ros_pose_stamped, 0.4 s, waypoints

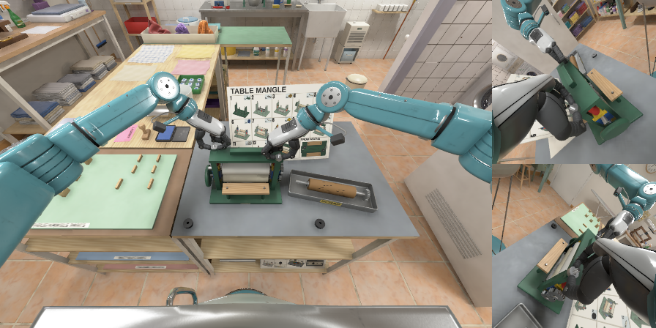R 484 -99 179, 1 -1 -100, 1 100 0, 9, tips 17 30 107, 18 62 108, 6 45 63. L 525 98 178, 0 -1 -100, 1 100 -1, 9, tips 17 -29 107, 18 -62 108, 6 -44 66. Base. Head 0 50. Camera 115 0 594, 64 0 -77, 0 -100 0
right_pose: {position: {x: 0.4837, y: -0.0991, z: 0.1789}, orientation: {x: 0.006, y: 1.000, z: -0.003, w: 0.004}}
right_gripper: {position: 0.0086}
right_thumb: {thumb_x: 0.0166, thumb_y: 0.0302, thumb_z: 0.1067}
right_index: {index_x: 0.0180, index_y: 0.0621, index_z: 0.1079}
right_middle: {middle_x: 0.0063, middle_y: 0.0454, middle_z: 0.0627}
left_pose: {position: {x: 0.5250, y: 0.0980, z: 0.1784}, orientation: {x: -0.003, y: -1.000, z: 0.003, w: 0.001}}
left_gripper: {position: 0.0091}
left_thumb: {thumb_x: 0.0173, thumb_y: -0.0290, thumb_z: 0.1067}
left_index: {index_x: 0.0179, index_y: -0.0617, index_z: 0.1076}
left_middle: {middle_x: 0.0063, middle_y: -0.0444, middle_z: 0.0660}
base: {forward: 0.0000, left: 0.0000, turn_left: 0.000}
head: {pan: -0.001, tilt: 0.874}

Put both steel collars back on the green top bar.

right_pose: {position: {x: 0.4847, y: -0.0991, z: 0.1789}, orientation: {x: 0.006, y: 1.000, z: -0.004, w: 0.003}}
right_gripper: {position: 0.0000}
right_thumb: {thumb_x: 0.0159, thumb_y: 0.0341, thumb_z: 0.1047}
right_index: {index_x: 0.0191, index_y: 0.0555, index_z: 0.1051}
right_middle: {middle_x: 0.0063, middle_y: 0.0455, middle_z: 0.0627}
left_pose: {position: {x: 0.5256, y: 0.0983, z: 0.1774}, orientation: {x: -0.003, y: -1.000, z: 0.002, w: 0.002}}
left_gripper: {position: 0.0000}
left_thumb: {thumb_x: 0.0174, thumb_y: -0.0320, thumb_z: 0.1058}
left_index: {index_x: 0.0190, index_y: -0.0567, index_z: 0.1057}
left_middle: {middle_x: 0.0063, middle_y: -0.0445, middle_z: 0.0644}
head: {pan: -0.003, tilt: 0.874}
